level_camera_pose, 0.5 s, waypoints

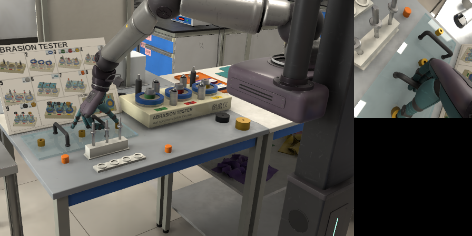R -226 564 1223, 28 94 21, -75 35 -56, 39, tips 15 -12 123, 20 40 114, 5 43 114, -12 45 115, -37 121 88. Base. Camera 584, 2 39 92, 100 -6 0
R443641556528594521425535444039t500500500i500500500m500500500r500500500l500500500 B500500500

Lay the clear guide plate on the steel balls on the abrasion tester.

R445641557528594521425535444039t500500501l499502498
